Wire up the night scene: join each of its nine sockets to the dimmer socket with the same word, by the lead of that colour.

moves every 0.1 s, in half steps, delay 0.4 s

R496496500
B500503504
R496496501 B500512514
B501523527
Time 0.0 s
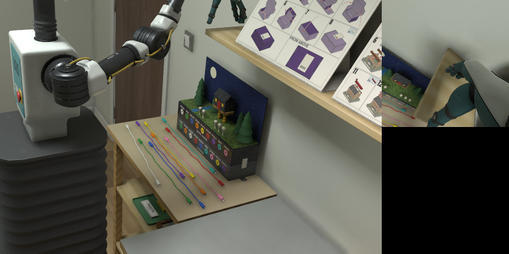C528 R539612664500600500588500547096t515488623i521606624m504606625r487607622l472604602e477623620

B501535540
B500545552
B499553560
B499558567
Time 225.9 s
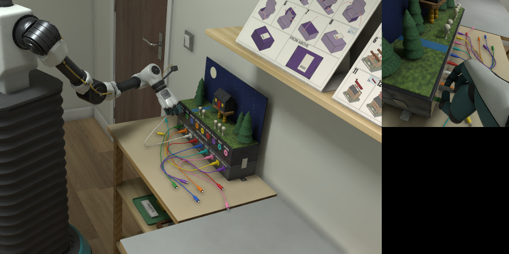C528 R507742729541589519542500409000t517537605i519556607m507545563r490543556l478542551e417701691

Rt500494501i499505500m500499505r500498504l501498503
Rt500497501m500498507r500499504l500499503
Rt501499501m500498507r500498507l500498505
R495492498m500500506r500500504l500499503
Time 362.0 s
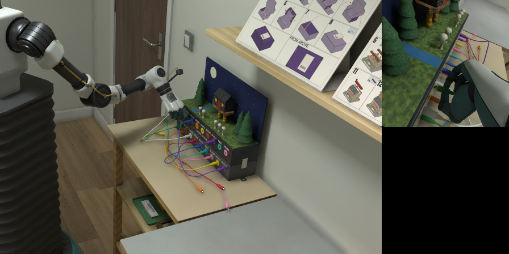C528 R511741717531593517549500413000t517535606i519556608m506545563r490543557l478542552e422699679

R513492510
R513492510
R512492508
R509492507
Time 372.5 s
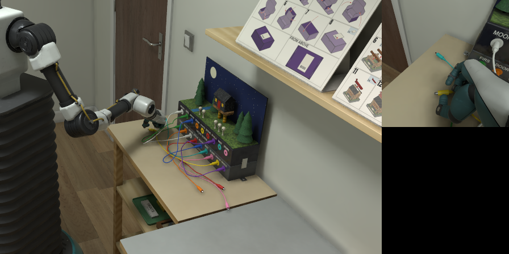C528 R476759729474590535579500561011t517528607i517565608m507544574r490540566l479539559e416710636

R505524507502460499500
R499520503t500505500i500495500
R496510500
Ri500495500
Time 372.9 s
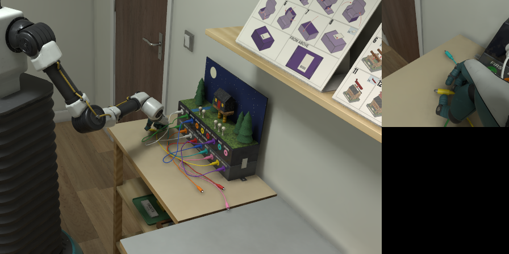C528 R477763729464590525560501580011t517528607i517565608m507544574r490540566l479539559e424706642

Rt500502500i501495500
Ri500495500
Rt500502500i501495500
Rt500501499i500498499
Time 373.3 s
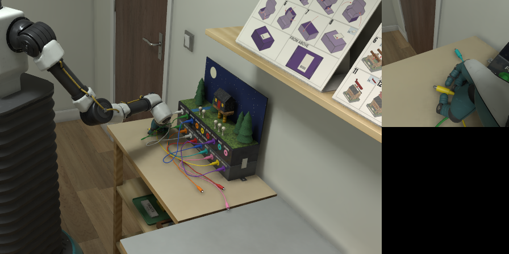C528 R478767730461590520544500590006t517532606i518562608m507544574r490540566l479539559e428704649

Rt500506497i501493496m500500497r500500498l500500498
Rt501511495i502489494r500500497
R497498499t501510495i502490495m500500497r500500497l500500497
Rt500506497i501494497m500500497r500500497
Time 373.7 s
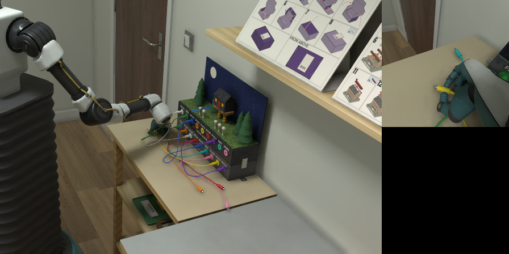C528 R478767730461590520545500590002t518533607i518557608m507544574r490540566l479539559e428704649

Rt500505498i501495498m500500497r500500497l501501498
Rm500500497r500500497l501501498
Rt500506498i501494497m500500497r500500497l500501498
Rt501507497i502493496m500500497l500500498
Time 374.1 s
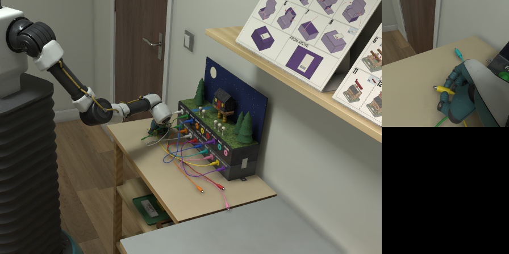C528 R478767730461590520545500589000t518534606i519555607m507544571r490540563l479539557e427704649

Rt501509496i502491495m500500497r500501497l500500498
R495488498t501511495i502490494m500500497l500501498
R492468495i501489494
R485450482500508500500i500490494m500501498r499501499l500501499
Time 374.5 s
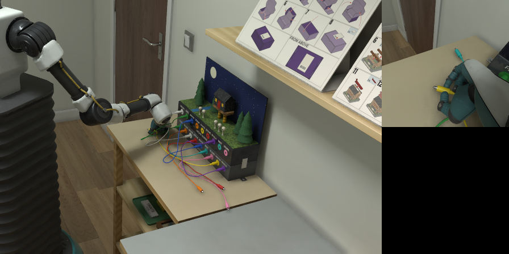C528 R478767730461590520545500589001t517534606i519556608m507544568r490540560l479540554e427704649

R472444466500524500500t502507497i498494497l500501499
R460444451498538501500t502506497r499501499
R452454441498548501500t502508496i499493496r500502499
R450468436498556501500t502509495i501491495
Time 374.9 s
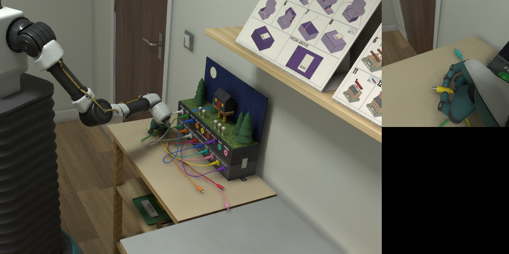C528 R478765730461590520545500589000t517535606i522555608m507544564r491541557l479541552e427704647

R449480430500562500500t502510495
R453484428500566500500t502512494i502489494
R459484428500568500500t502513493i500488493
R468484429498568501500
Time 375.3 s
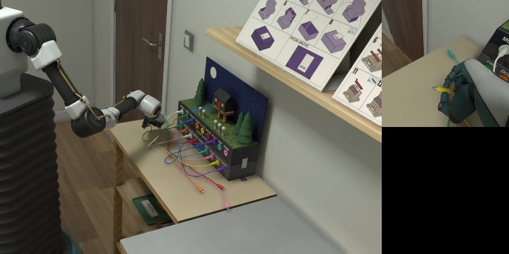C528 R471755721466590526563501577001t517534607i519555608m507545563r490542556l478542551e423704626

R477482430498568501500
R485480429497570499500
R497476431497570499500
R509472434496570500500
